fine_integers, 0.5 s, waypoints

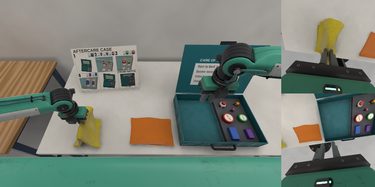R 419 -270 331, 1 0 -100, 1 -100 0, 24. L 400 299 154, 0 0 -100, -1 -100 0, 8. Base. Head 0 54. Camera 127 0 787, 58 0 -82, 0 -100 0
41949,-26981,33131,31369,84,150,2412,40025,29944,15392,31370,-145,51,833,0,0,0,-16,9506

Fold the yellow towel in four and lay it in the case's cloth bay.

41934,-26961,33138,31367,85,152,2412,43386,25354,23647,31374,-174,9,538,1,6,0,-20,9508
